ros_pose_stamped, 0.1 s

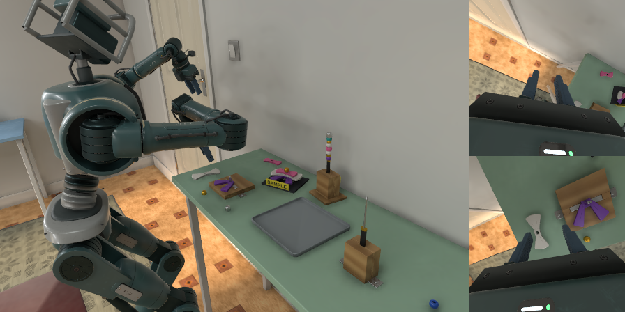R 358 79 880, 31 4 -95, 3 -100 -4, 60. L 414 395 1051, 36 16 -92, 42 -91 1, 32. Base. Camera 110 -996 1337, 28 87 -39, 94 -34 -8
right_pose: {position: {x: 0.3579, y: 0.0790, z: 0.8801}, orientation: {x: -0.988, y: -0.009, z: -0.155, w: 0.021}}
right_gripper: {position: 0.0602}
left_pose: {position: {x: 0.4143, y: 0.3946, z: 1.0508}, orientation: {x: -0.956, y: -0.212, z: -0.198, w: 0.039}}
left_gripper: {position: 0.0317}
base: {forward: 0.0000, left: 0.0000, turn_left: 0.000}

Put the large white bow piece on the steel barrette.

right_pose: {position: {x: 0.3538, y: 0.1106, z: 0.8542}, orientation: {x: -0.987, y: -0.027, z: -0.160, w: 0.012}}
left_pose: {position: {x: 0.4140, y: 0.4024, z: 1.0538}, orientation: {x: -0.955, y: -0.212, z: -0.201, w: 0.044}}
base: {forward: 0.0001, left: -0.0001, turn_left: 0.000}
